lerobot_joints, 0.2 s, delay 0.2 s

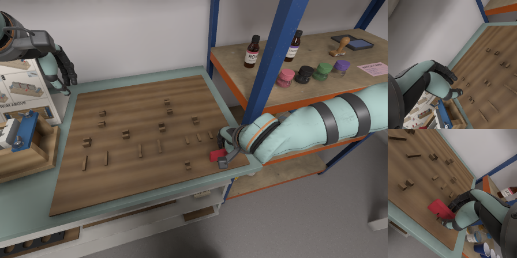R joints 102 59 -99 132 66 -75 116, 442 -89 43, 0 0 -100, 96 27 0, 27, tips 12 20 104, 18 59 105, 3 60 105. L joints 117 92 -83 126 112 -94 99, 467 261 251, 0 0 -100, -99 -17 0, 22, tips 13 -22 105, 18 -56 105, 3 -57 105. Torso joints 210. Base. Head 0 40. Camera 164 1 468, 65 0 -76, 0 -100 0
{"right_j1.pos": 102.4, "right_j2.pos": 58.8, "right_j3.pos": -99.5, "right_j4.pos": 131.7, "right_j5.pos": 66.0, "right_j6.pos": -74.6, "right_j7.pos": 116.4, "right_grip.pos": 34, "right_thumb_x.pos": 12.5, "right_thumb_y.pos": 19.5, "right_thumb_z.pos": 104.0, "right_index_x.pos": 18.0, "right_index_y.pos": 59.2, "right_index_z.pos": 105.1, "right_middle_x.pos": 3.1, "right_middle_y.pos": 59.9, "right_middle_z.pos": 105.0, "left_j1.pos": 117.2, "left_j2.pos": 92.2, "left_j3.pos": -82.7, "left_j4.pos": 125.9, "left_j5.pos": 111.8, "left_j6.pos": -94.4, "left_j7.pos": 99.2, "left_grip.pos": 27, "left_thumb_x.pos": 12.7, "left_thumb_y.pos": -22.3, "left_thumb_z.pos": 104.5, "left_index_x.pos": 17.9, "left_index_y.pos": -56.4, "left_index_z.pos": 105.4, "left_middle_x.pos": 3.3, "left_middle_y.pos": -56.9, "left_middle_z.pos": 105.5, "t1.pos": 210.2, "forward.pos": 0.0, "left.pos": 0.0, "turn_left.pos": 0.0, "pan.pos": 0.0, "tilt.pos": 40.1}

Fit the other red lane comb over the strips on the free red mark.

{"right_j1.pos": 102.1, "right_j2.pos": 58.7, "right_j3.pos": -99.5, "right_j4.pos": 131.7, "right_j5.pos": 65.6, "right_j6.pos": -74.7, "right_j7.pos": 116.7, "right_grip.pos": 26, "right_thumb_x.pos": 12.5, "right_thumb_y.pos": 23.5, "right_thumb_z.pos": 104.0, "right_index_x.pos": 18.0, "right_index_y.pos": 55.2, "right_index_z.pos": 105.1, "right_middle_x.pos": 3.1, "right_middle_y.pos": 54.9, "right_middle_z.pos": 105.0, "left_j1.pos": 117.2, "left_j2.pos": 92.2, "left_j3.pos": -82.7, "left_j4.pos": 125.9, "left_j5.pos": 111.8, "left_j6.pos": -94.4, "left_j7.pos": 99.2, "left_grip.pos": 27, "left_thumb_x.pos": 12.6, "left_thumb_y.pos": -22.4, "left_thumb_z.pos": 104.5, "left_index_x.pos": 17.9, "left_index_y.pos": -56.4, "left_index_z.pos": 105.4, "left_middle_x.pos": 3.3, "left_middle_y.pos": -56.5, "left_middle_z.pos": 105.4, "t1.pos": 210.3, "forward.pos": 0.0, "left.pos": 0.1, "turn_left.pos": 0.0, "pan.pos": -0.1, "tilt.pos": 40.0}
